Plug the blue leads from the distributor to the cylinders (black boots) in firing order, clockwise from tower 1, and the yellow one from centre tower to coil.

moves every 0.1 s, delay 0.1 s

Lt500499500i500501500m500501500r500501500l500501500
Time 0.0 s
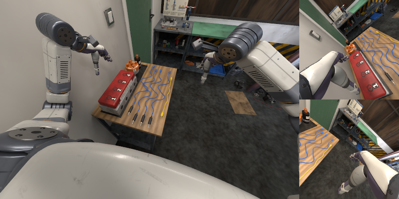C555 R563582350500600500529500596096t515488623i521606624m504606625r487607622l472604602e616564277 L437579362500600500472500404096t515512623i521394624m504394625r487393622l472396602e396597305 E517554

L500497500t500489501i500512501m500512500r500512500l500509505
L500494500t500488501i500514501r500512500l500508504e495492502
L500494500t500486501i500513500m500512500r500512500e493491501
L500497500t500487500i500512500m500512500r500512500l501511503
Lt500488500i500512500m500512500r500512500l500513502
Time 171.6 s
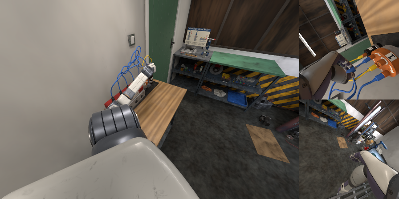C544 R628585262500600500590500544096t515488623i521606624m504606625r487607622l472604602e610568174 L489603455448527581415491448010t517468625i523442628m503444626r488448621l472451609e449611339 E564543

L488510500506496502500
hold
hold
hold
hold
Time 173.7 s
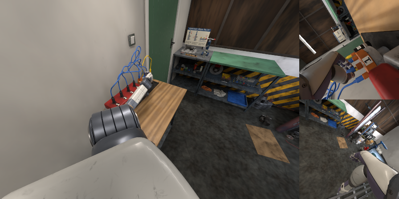C544 R628585262500600500590500544096t515488623i521606624m504606625r487607622l472604602e610568174 L485621456444522580417493444010t517468625i523442628m503444626r488448621l472451609e454618333 E564543

L500507500
L500508500
hold
hold
hold
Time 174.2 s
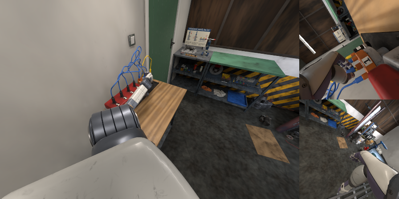C544 R628585262500600500590500544096t515488623i521606624m504606625r487607622l472604602e610568174 L485621456444522580417493444010t516468625i523442628m503444626r487448621l472451609e454618333 E564543

Lt504458479i496529487m502514493r501503499
L499508499500499499500t506450471i495534483m502517492r501505498
L499510499500499498500t507449469i496535482m502517491
L500512500500500497500t507448469
L500515500499500496500t507448468i496536482m502517491
L499516500498500496500
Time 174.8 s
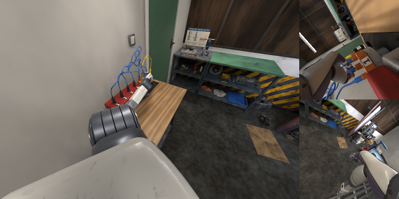C544 R628585262500600500590500544096t515488623i521606624m504606625r487607622l472604602e610568174 L484622456445522580417497444009t515468625i521443627m510444626r488449621l472451609e455620332 E564543

L499516499
hold
hold
L499519500498499497500
L499523499498499495500
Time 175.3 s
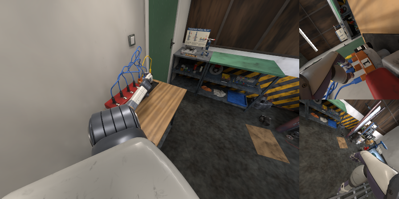C544 R628585262500600500590500544096t515488623i521606624m504606625r487607622l472604602e610568175 L484622456445523581417499444009t514468625i521443627m508444627r488449621l471451609e456620332 E564543

L499527499498500494500
L499526499498500495500
L499526499497499496500t511447468m498518491l503503499
hold
hold
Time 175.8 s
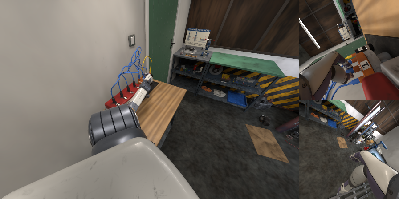C543 R628585263500600501590500544096t515488623i521606624m504606625r487607622l472604602e610568175 L485624457447525581417507444009t509468624i521444627m503444627r487447622l468450609e458622331 E564543

Lt514447468i496535482r501507497
L498522499495500500500
L499516499495500503500
L500509499495500507500
L500503499496499509500
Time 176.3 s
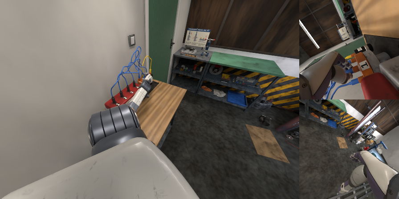C544 R628585262500600500590500544096t515488623i521606624m504606625r487607622l472604602e610568175 L485624456446525581417503444009t509468624i521444627m500445627r487448622l467450609e456621331 E564543

L500498499497500510500
L500497499
hold
L500498498500500501500
hold
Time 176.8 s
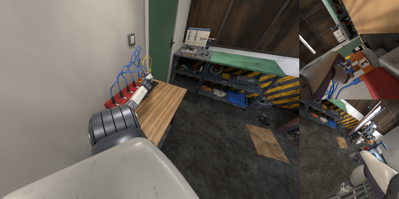C544 R628585262500600500590500544096t515488623i521606624m504606625r487607622l472604602e610568174 L485623455444522580417493444008t513468625i522443627m500446627r488449621l469452609e454619331 E564543

Lt509448470i496533483r501505498
L500499499t507458480i497525489m504509494r500498499l502495501
L500500500t503485495i499504497m503492500r500492500l501483502
Lt502509500i500488498m502485499r499483501l502476501
L501500500500500499500t502514500i500486498m501486499r500485501
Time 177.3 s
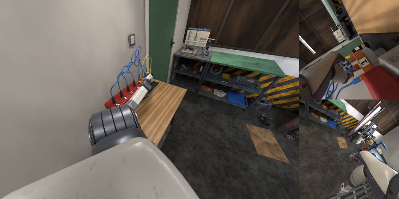C544 R628585262500600500590500544096t515488623i521606624m504606625r487607622l472604602e611568174 L484623455444521580418493444014t513467624i522438627m503439626r487441621l470437610e455619332 E564543

Lt502514499i499486497m501488498r500488500
L502500499t501507499i499493499m501495499r501493500l501495499
L506497492t500501500i499499500r500496500
L511495483t500505501i500496501m500494501r500492500l501493500
L515494478500499500500t500511500i500489500m500488500r500487500l500487500
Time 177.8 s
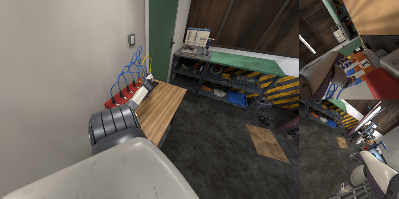C544 R628585262500600500590500544096t515488623i521606624m504606625r487607622l472604602e610568174 L487622452444522580417493444040t515481624i521426625m504427625r487426622l472424609e455621330 E564543

L519493477500497501500t500510500i500490500m500489500l500489500
L525490475500492500500r500493500
L531488473500487500500
L536486470500484500500t500501500
L539484469500482500500
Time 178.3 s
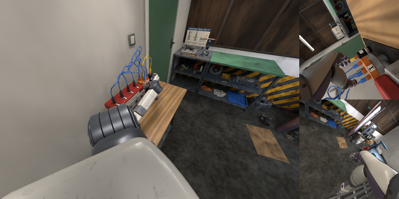C544 R628585262500600500590500544096t515488623i521606624m504606625r487607622l472604602e610568174 L500617438432522570428493431060t515491624i521416625m504416625r487415622l472413609e471627324 E564543

L537485470500482500500
L532487474500485500500
L525490480500488501500
L517492486500492501500
L508496493500496500500
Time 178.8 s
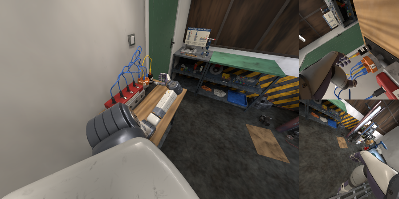C544 R628585262500600500590500544096t515488623i521606624m504606625r487607622l472604602e610568174 L515611425417521551447493416060t515491624i521416625m504416625r487415622l472413609e493627323 E564543

hold
hold
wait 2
L500501500
L500502500
hold
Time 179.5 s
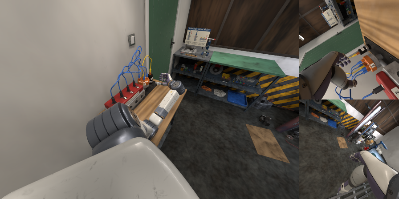C544 R628585262500600500590500544096t515488623i521606624m504606625r487607622l472604602e610568174 L516610424416522550448493415060t515491624i521416625m504416625r487415622l472413609e494627323 E564543

hold
hold
hold
hold
hold
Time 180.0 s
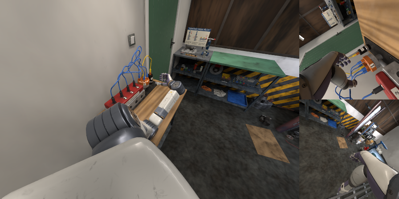C544 R628585262500600500590500544096t515488623i521606624m504606625r487607622l472604602e610568174 L516611424416522550448493415060t515491624i521416625m504416625r487415622l472413609e494627323 E564543

hold
hold
hold
hold
hold
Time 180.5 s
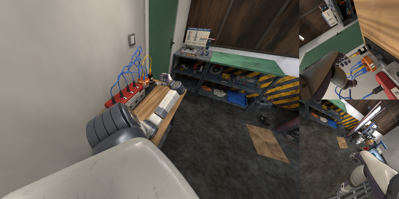C544 R628585262500600500590500544096t515488623i521606624m504606625r487607622l472604602e610568174 L516611424416522550448493415060t515491624i521416625m504416625r487415622l472413609e494627323 E564543

done
